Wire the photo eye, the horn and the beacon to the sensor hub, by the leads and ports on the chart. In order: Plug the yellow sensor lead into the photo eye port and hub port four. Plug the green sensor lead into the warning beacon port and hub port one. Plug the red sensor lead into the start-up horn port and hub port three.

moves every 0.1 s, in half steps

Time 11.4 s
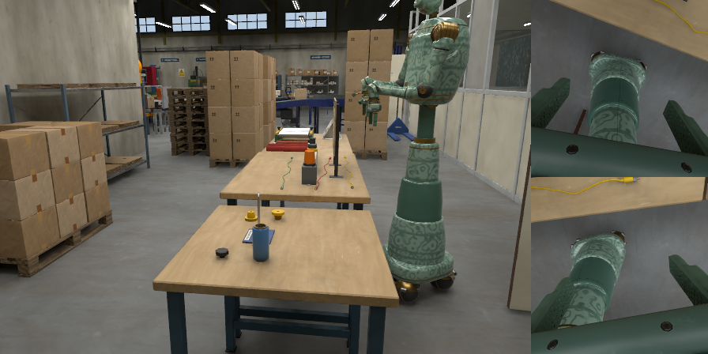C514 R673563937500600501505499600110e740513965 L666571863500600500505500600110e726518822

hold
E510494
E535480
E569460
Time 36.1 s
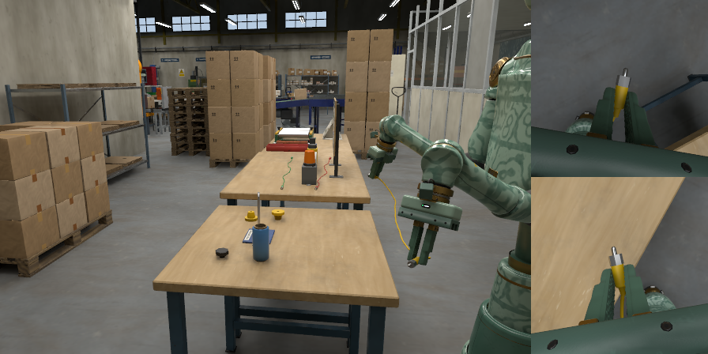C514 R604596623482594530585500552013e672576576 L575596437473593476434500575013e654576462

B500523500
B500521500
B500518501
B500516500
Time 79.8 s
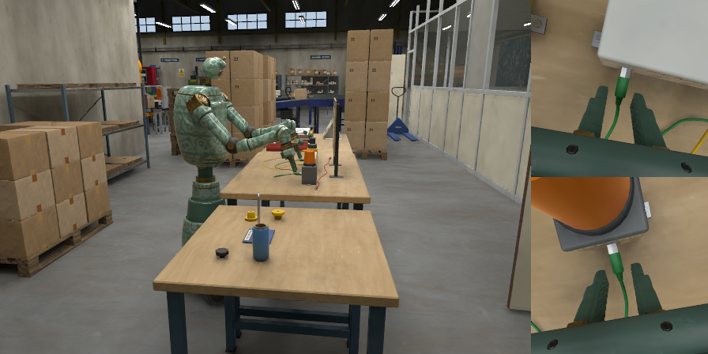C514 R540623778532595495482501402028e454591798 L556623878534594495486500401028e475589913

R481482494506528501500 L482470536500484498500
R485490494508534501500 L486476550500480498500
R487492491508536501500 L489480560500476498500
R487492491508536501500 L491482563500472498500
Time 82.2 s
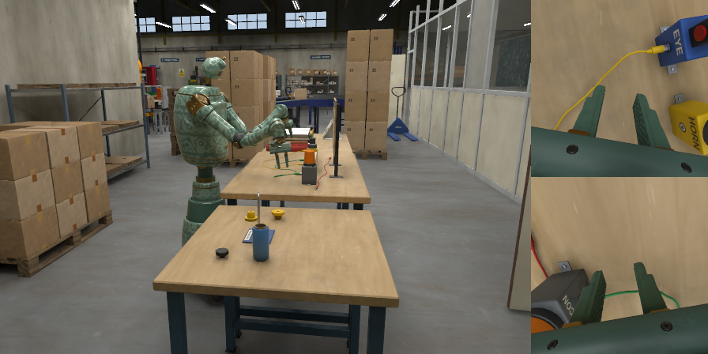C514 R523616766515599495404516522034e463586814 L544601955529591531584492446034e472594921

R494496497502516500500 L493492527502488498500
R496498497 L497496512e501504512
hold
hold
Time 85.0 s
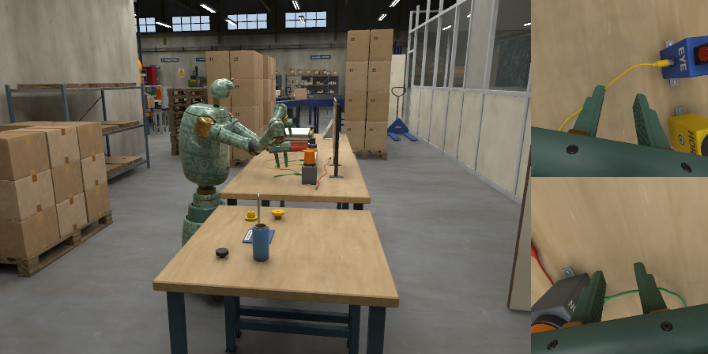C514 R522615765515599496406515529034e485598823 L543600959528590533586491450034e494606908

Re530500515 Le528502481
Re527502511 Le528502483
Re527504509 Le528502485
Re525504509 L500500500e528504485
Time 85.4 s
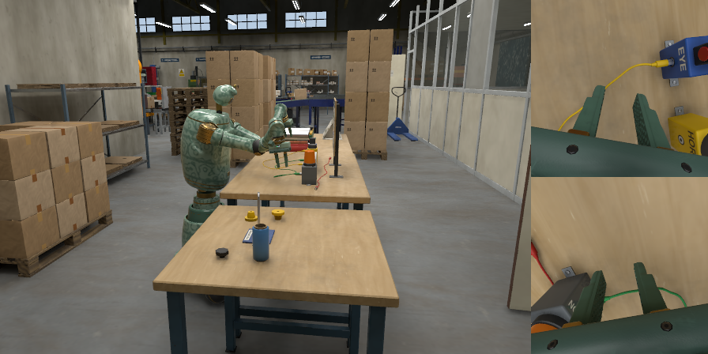C514 R522615766515599496406515529034e491598826 L543600959528590533586491450034e500607904

Re523502507 Le525502487
R500500500e517502506 L498500500e519502490
Re513502505 Le515500492
Re511502505 Le511502495
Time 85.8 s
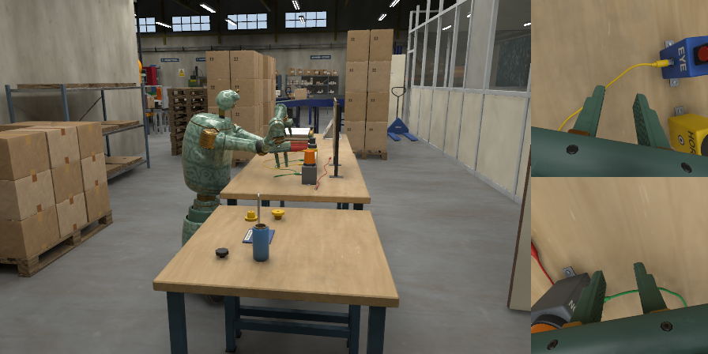C514 R522615765515599496406515529034e495598827 L543600959528590533586491450034e505607902

L500502500498500500500
Re506502501 L500502500e508502499
R498500500 Le506504499
hold
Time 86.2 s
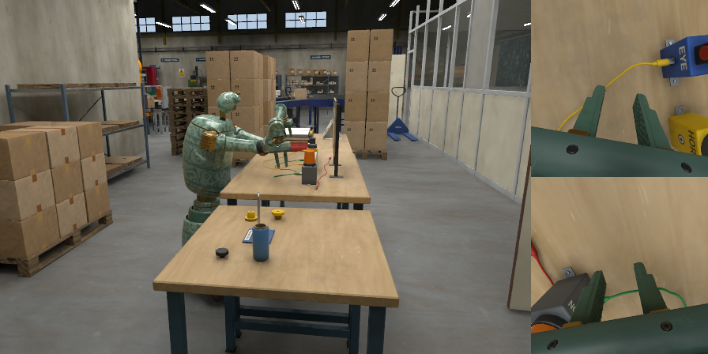C514 R522615765515599496406515529034e496599827 L543600959528590532586491450034e506607901

hold
hold
hold
hold
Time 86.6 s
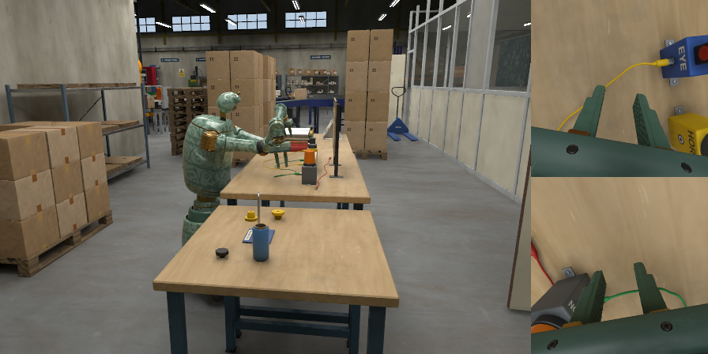C514 R522615765515599496406515529034e496599827 L543600959528590532586491450034e506607901

hold
B503497496
B508493489
B512488483
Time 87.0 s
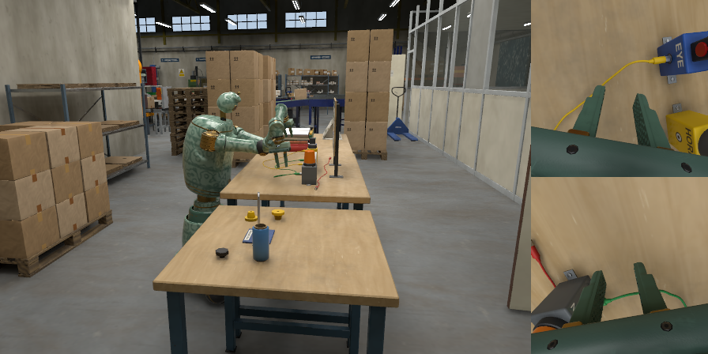C514 R521615763515599495406515530034e497599824 L545600956529590531586490449034e508607898

B514486480
B513487482
B510490486
B506494492
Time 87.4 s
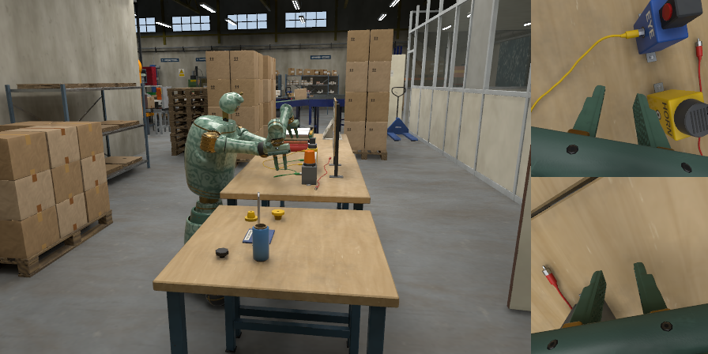C514 R520616751514599495408515535034e498599813 L553600942530590530583491445034e513607887

hold
L498500502500500500500
hold
hold
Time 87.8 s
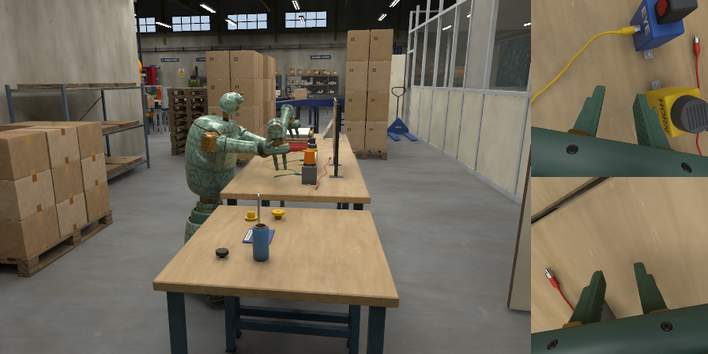C514 R520615749514599495408515536034e498599812 L554600940530590530583491444034e513607885

hold
hold
R500498500 L500498502
R508500498 L513500502
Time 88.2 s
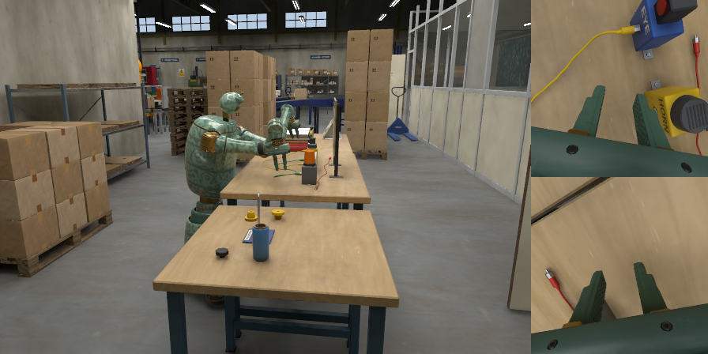C514 R520615749514599495408515536034e498599812 L554600940530590530583491444034e514607886

R518502497 L529500501
R533504494 L551502502e510486510
R547506489e501492485 L572502504
R557508487e503488481 L587502506
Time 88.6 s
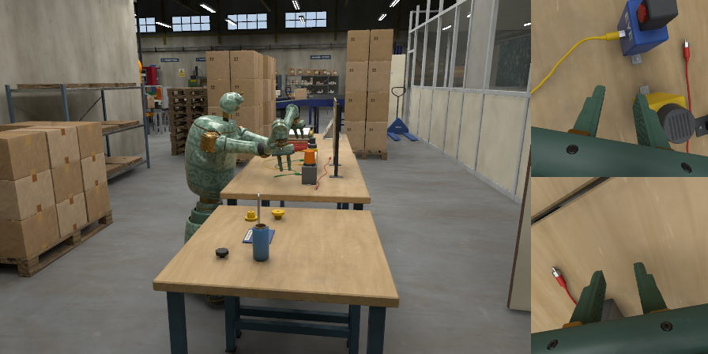C514 R525616748514599495408515536034e498598810 L562600940530591530583491445034e516605889

R561508486 L593506505
R561508486 L590514503
R561508486 L588518501
R559510489 L579526499
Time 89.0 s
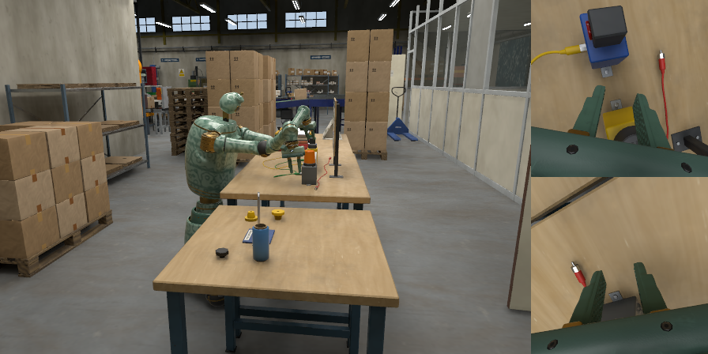C514 R538618745513599495408514536034e499596803 L582603941529591530583492445034e521602898

R559510491 L571532499
R558510493 L562536496
R556510495 L554538496
R551512498 L550544495
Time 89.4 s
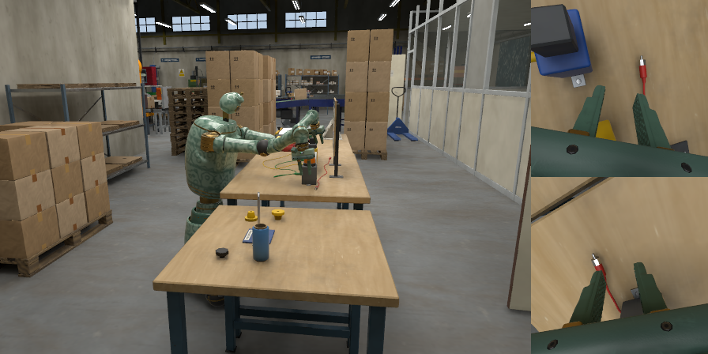C514 R552621743513599495408514536034e498593795 L598611941529591530583492445034e524601906

R545512500 L546548493
R542512504 L542548494
R538512505 L537544493
R527510505 L527534495
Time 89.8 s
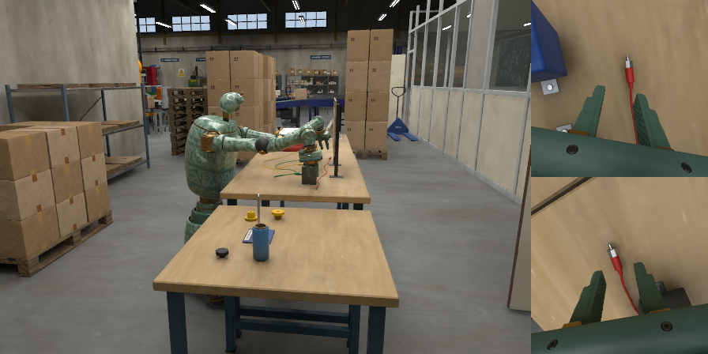C514 R561624744513599494408515536034e496589787 L607621939529591530583492445034e525600912

R517506505 L518522497
R509500502 L510508498
hold
hold
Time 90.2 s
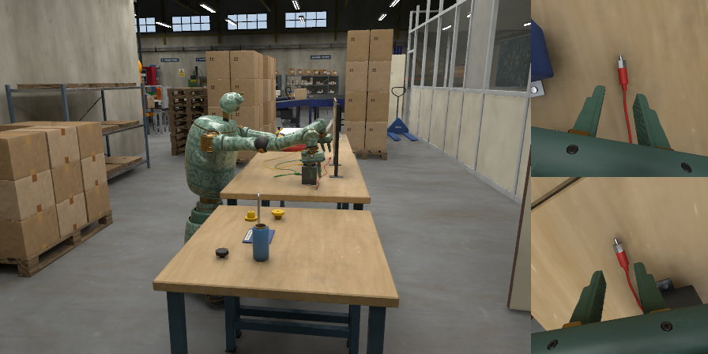C514 R564625744514599494408515536034e496587784 L610625939530590530583491445034e525599914

hold
hold
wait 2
R496498503
hold
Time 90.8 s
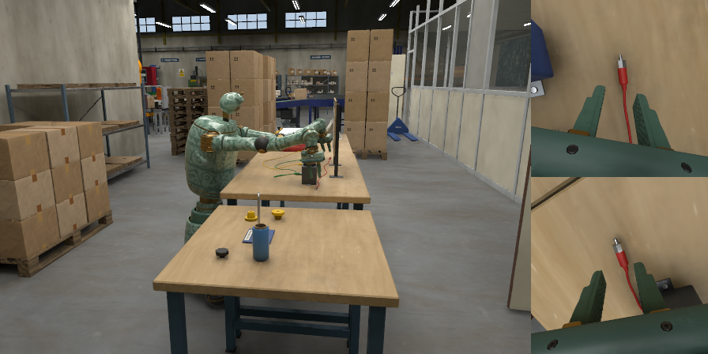C514 R563625744514599494408515536034e496587785 L610624939530590530583491444034e525599914

hold
hold
R500508498500500500497 L503508504502500500500
R502520500500498502492 L507518507502502502497
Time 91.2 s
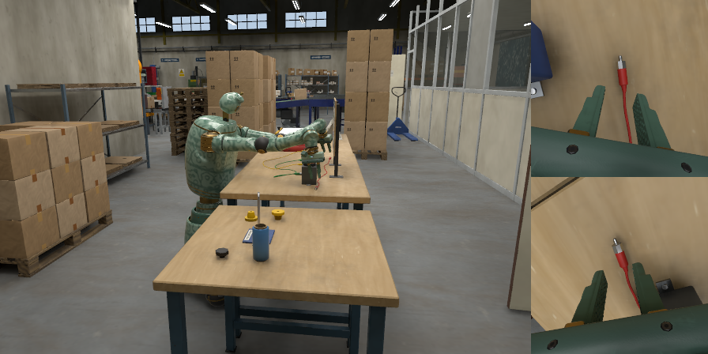C514 R563625744514599494408515536031e496588785 L610625939530590531583491444034e525599914

R502534502501496504500 L512530510503502504500
R502540502501496504500 L516536511503502504500
R502538502 L515536513
R502532500500498500500 L510530512
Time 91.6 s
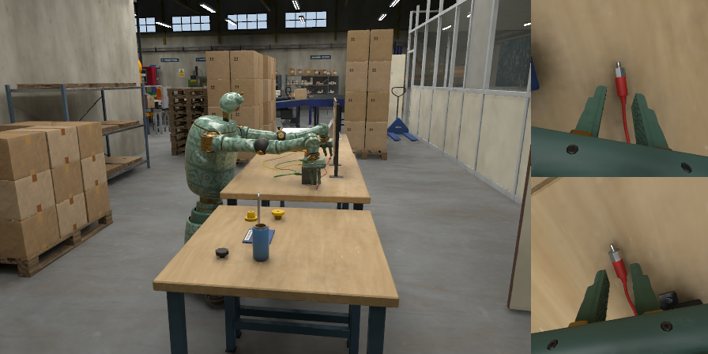C514 R564634744512599495407513534026e495589782 L613633942528590532582495443031e526596920

R502526500 L508524509
R502524500 L507520507
R502518500 L505516505
R502512500 L503510506
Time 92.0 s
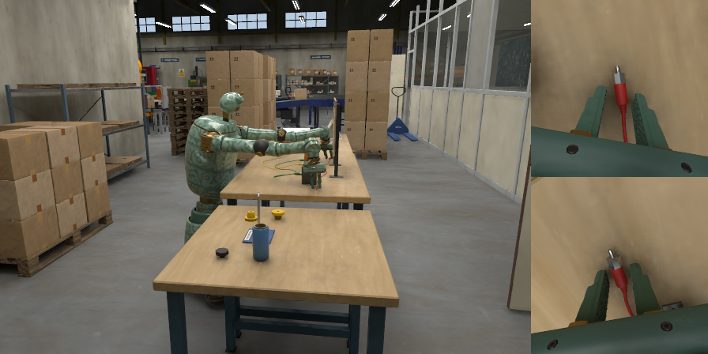C514 R565639744512599495406513533026e494591780 L615638943528590532582495443031e527593923

R500504498 L501504504
hold
hold
R500502498500500500474 L500500498500500500469
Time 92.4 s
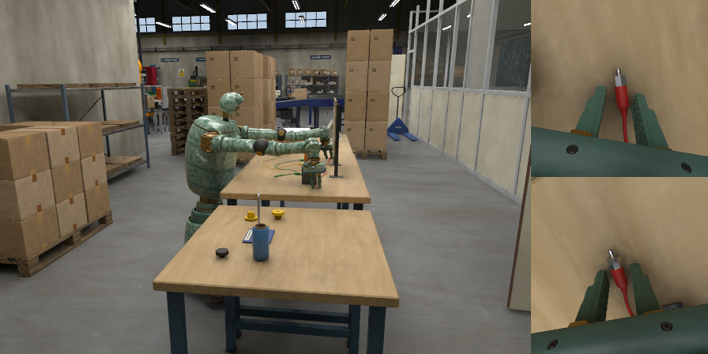C514 R565639744512599496406513533026e494590780 L615638944528590532582494443031e527592924

hold
R500502500
hold
hold
hold
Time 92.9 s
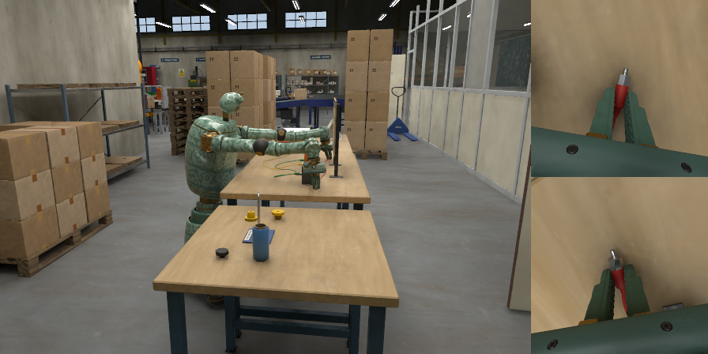C514 R565639744512599495406513533013e494590779 L615638943528590532582494443013e527592924

R498492500 L498488498
R496478501 L493476497
R493456503500500498500 L487460496
R491440504499500496500 L483448495
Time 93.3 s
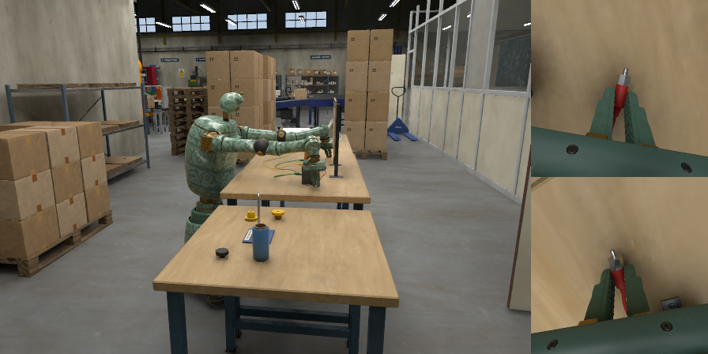C514 R565636744512599495406513533013e495591782 L614635943528590532582494443013e527595921

R491426504501500494500 L479436496
R492416502500500490500 L477428498502502502500
R494406501501500484500 L476418501502504502500
R498396500500498478500 L474414505500506502500
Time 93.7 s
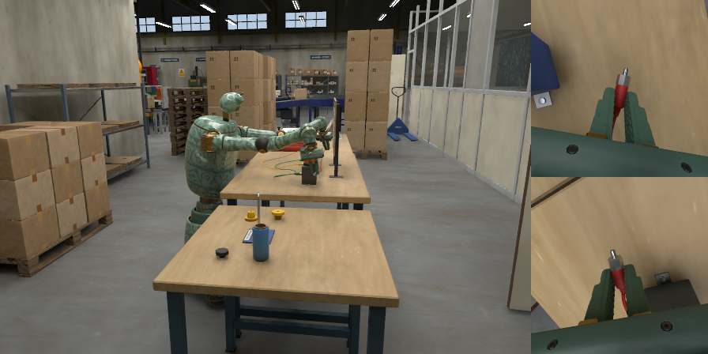C514 R563620745519598496407519533013e497587789 L610621942529590532581495442013e526595916

R500392500501498473500 L473410507500506502500
R500390498501498471500 L469410508502506502500
R494392499500498469500e501472518 L463414507502506502500e500472488
R482398501500498467500 L453420511500506502500
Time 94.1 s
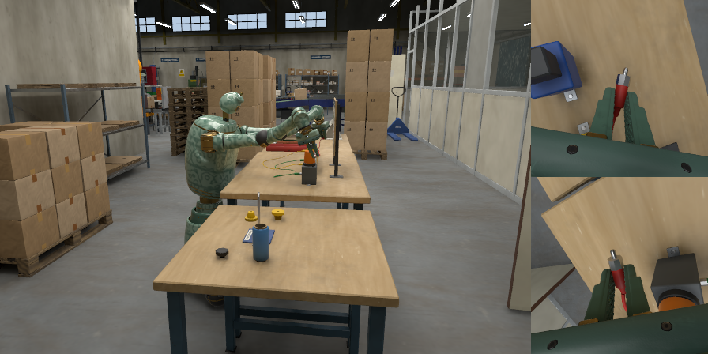C514 R563595744541591497414540532013e498580793 L603600944529590531578496438013e526588913

R465412507499496474500 L437432512501508504500
R447430510497492482500 L423446513503508504500
R431454513494486491500 L409466513503508504500
R421476513492484500500 L399484515503508504500
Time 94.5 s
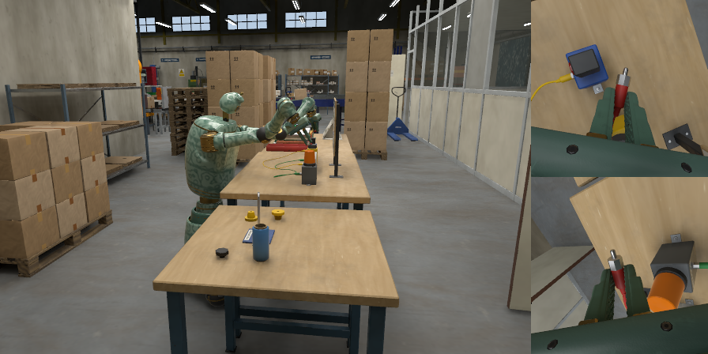C514 R553580746555584498419553525013e498576802 L588589946531590530574497433013e525589905

R416492516491484504500 L393500514503508504500
R416500516491484504500 L393506514501506504500e480520447
R418504516491486504500 L395510514501504504500e478510449
R421506513493488503500 L403510513501506504500e480508457
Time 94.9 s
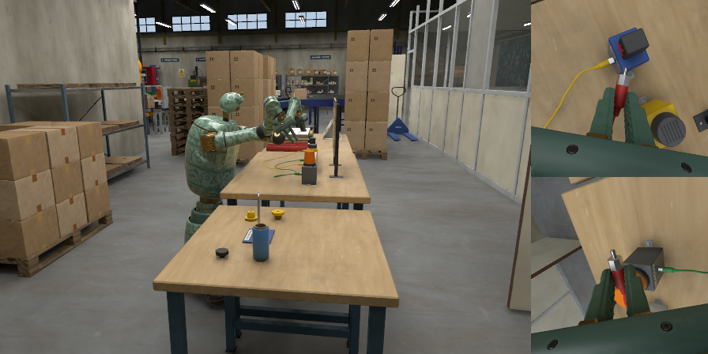C514 R535579750554584498417554513013e498573811 L566589949532590529570498429013e520594894

R439504512494490503500e493476530 L427508510
R463502507496492503500e495482517 L452506507501502504500
R482502503e498492509 L476504505
L492500500
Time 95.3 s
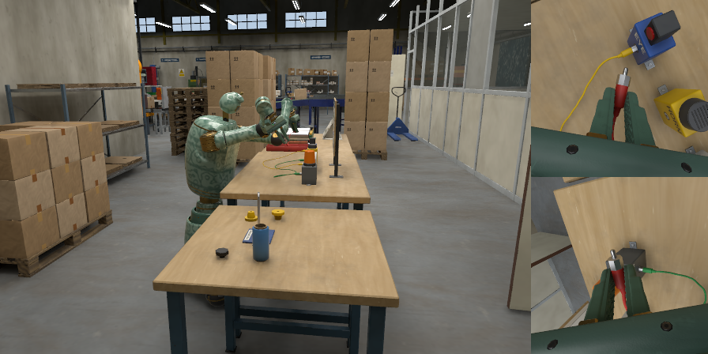C514 R526580751554584498416554506013e497570815 L555591951531591529569500427013e519595890

R498500500500500502500
hold
hold
hold
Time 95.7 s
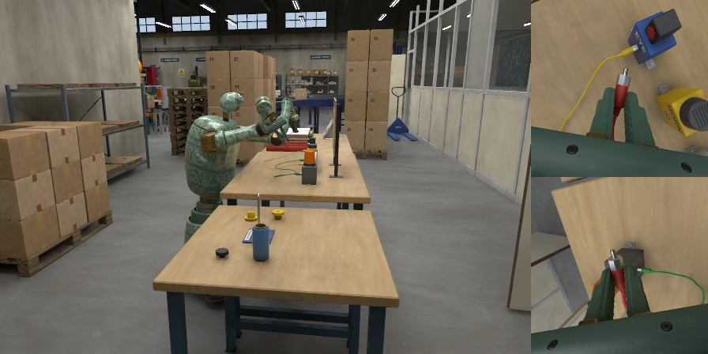C514 R526580751553585498415553506013e497570815 L554591950530591529569500427013e519595890

hold
hold
hold
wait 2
L498500500
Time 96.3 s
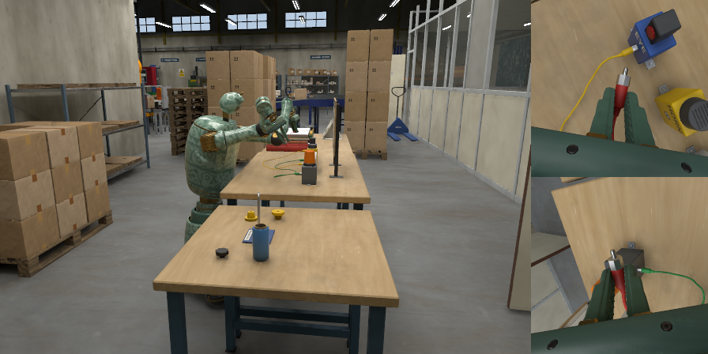C514 R526580751553585498415553506013e497570815 L554591950530591529569500427013e519595890

R500500500e498502500 Le494498499
Re496502501 Le488498500
Re494500501 L498500500e486498501
Re494500503 Le486498501
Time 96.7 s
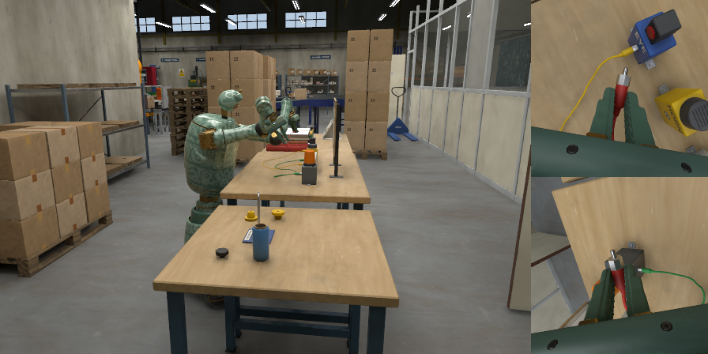C514 R526580751553585498415553506013e496570815 L554591950530591529569500427013e517594890

Re494498503 Le484498501
Re493498503 Le482496503
R496500501e491498504 L498500502e478496504
Re489496504 Le476494505
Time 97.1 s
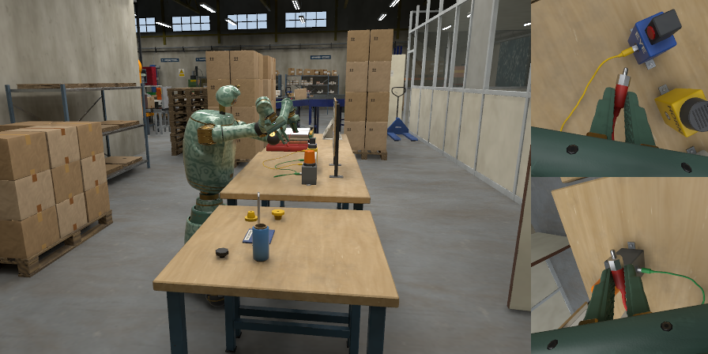C514 R526580751553585498415553506013e495569815 L555591950530591529569500427013e513593891

Re486496503 Le474494505
R500502500e486496503 Le474492505
Re486496503 Le474492505
R498500500e486494503 Le474492505
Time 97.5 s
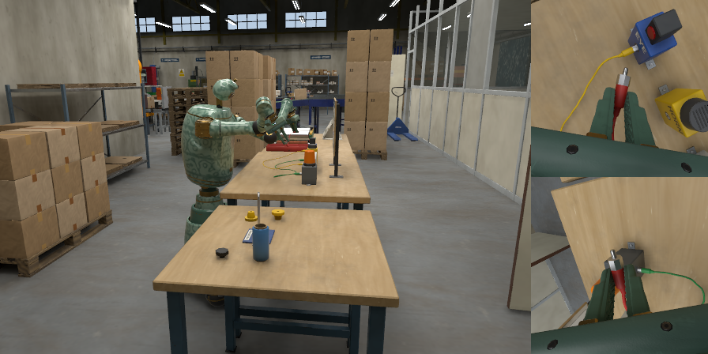C514 R526580751553585498415553506013e492568816 L555591950530591529569500427013e508592892

Re484494503 L498498500e474490505
Re484494503 Le474488505
Re484494503 Le474488505
Re484492503 Le475488507
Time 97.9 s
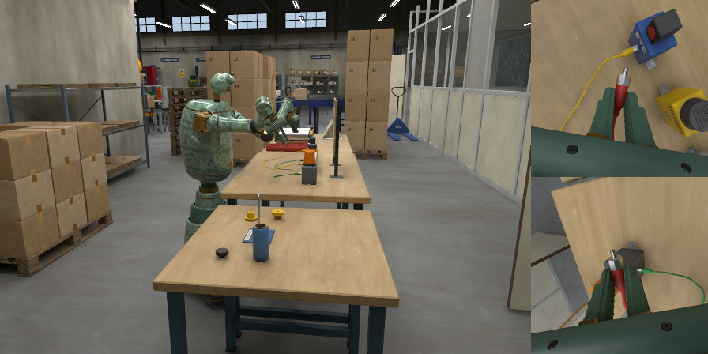C514 R526580751553585498415553506013e488567816 L555591950530591529569500427013e502589893

R498498500e484492501 L498498500e475488507
Re484492501 Le475488507
Re482492501 Le475486509
Re484492501 Le477486508
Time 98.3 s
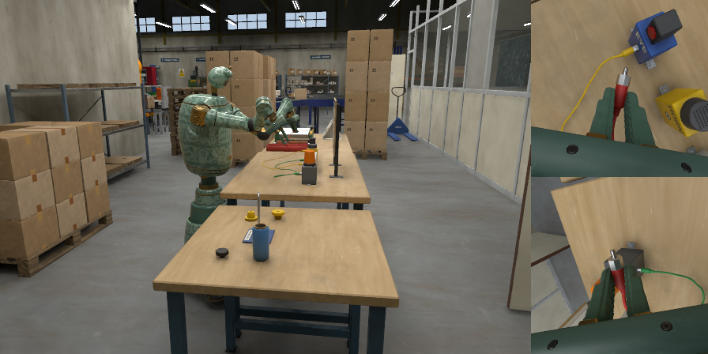C514 R526580751553585498415553506013e485565817 L555591950530591529569500427013e497586895

R498498500e486492501 L498498500e481488506
R498498500e490494502 L498498500e485490505
Re492494502 Le489492504
hold
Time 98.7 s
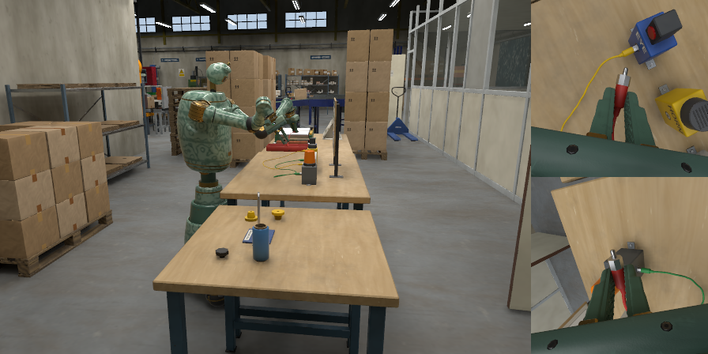C514 R526580751553585498415553506013e482563817 L554591950530591529569500427013e494584896

Re496496501 L498496500e494496501
R500496500 Le496496501
hold
hold
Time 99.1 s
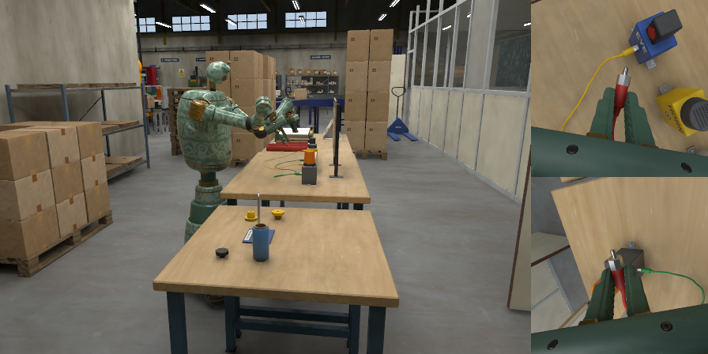C514 R526580751553585498415553506013e482563817 L554591950530591529569500427013e493583896

hold
hold
hold
hold
R498498500
